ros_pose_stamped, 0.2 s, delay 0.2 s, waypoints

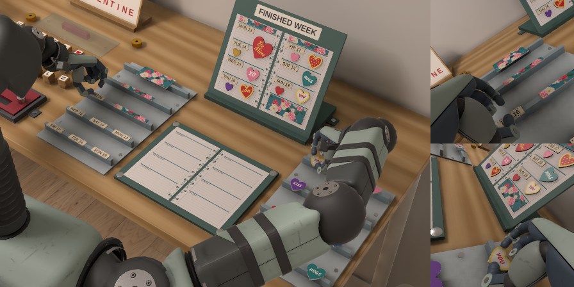R 607 -272 13, -20 32 -93, 84 55 1, 16, tips 14 19 91, 14 57 91, 5 37 58, -8 35 51. L 565 240 30, -5 -36 -93, -99 14 0, 8, tips 14 -24 90, 15 -55 91, 5 -36 63, -8 -33 56. Base. Camera -338 -545 1011, 63 34 -70, 47 -88 0
right_pose: {position: {x: 0.6071, y: -0.2724, z: 0.0131}, orientation: {x: -0.466, y: -0.863, z: -0.096, w: 0.166}}
right_gripper: {position: 0.0158}
right_thumb: {thumb_x: 0.0139, thumb_y: 0.0186, thumb_z: 0.0907}
right_index: {index_x: 0.0143, index_y: 0.0568, index_z: 0.0915}
right_middle: {middle_x: 0.0054, middle_y: 0.0371, middle_z: 0.0577}
right_ring: {ring_x: -0.0083, ring_y: 0.0348, ring_z: 0.0512}
left_pose: {position: {x: 0.5650, y: 0.2399, z: 0.0299}, orientation: {x: 0.645, y: -0.741, z: 0.123, w: 0.139}}
left_gripper: {position: 0.0085}
left_thumb: {thumb_x: 0.0143, thumb_y: -0.0245, thumb_z: 0.0904}
left_index: {index_x: 0.0147, index_y: -0.0546, index_z: 0.0914}
left_middle: {middle_x: 0.0051, middle_y: -0.0364, middle_z: 0.0626}
left_ring: {ring_x: -0.0084, ring_y: -0.0334, ring_z: 0.0559}
base: {forward: 0.0000, left: 0.0000, turn_left: 0.000}

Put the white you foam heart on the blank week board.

right_pose: {position: {x: 0.6071, y: -0.2716, z: 0.0238}, orientation: {x: -0.464, y: -0.865, z: -0.096, w: 0.164}}
right_gripper: {position: 0.0140}
right_thumb: {thumb_x: 0.0139, thumb_y: 0.0202, thumb_z: 0.0897}
right_index: {index_x: 0.0150, index_y: 0.0542, index_z: 0.0913}
right_middle: {middle_x: 0.0054, middle_y: 0.0371, middle_z: 0.0580}
right_ring: {ring_x: -0.0083, ring_y: 0.0350, ring_z: 0.0509}
left_pose: {position: {x: 0.5645, y: 0.2404, z: 0.0294}, orientation: {x: 0.645, y: -0.741, z: 0.123, w: 0.139}}
left_gripper: {position: 0.0089}
left_thumb: {thumb_x: 0.0143, thumb_y: -0.0244, thumb_z: 0.0904}
left_index: {index_x: 0.0137, index_y: -0.0547, index_z: 0.0916}
left_middle: {middle_x: 0.0049, middle_y: -0.0367, middle_z: 0.0623}
left_ring: {ring_x: -0.0084, ring_y: -0.0336, ring_z: 0.0561}
base: {forward: 0.0002, left: 0.0001, turn_left: 0.000}
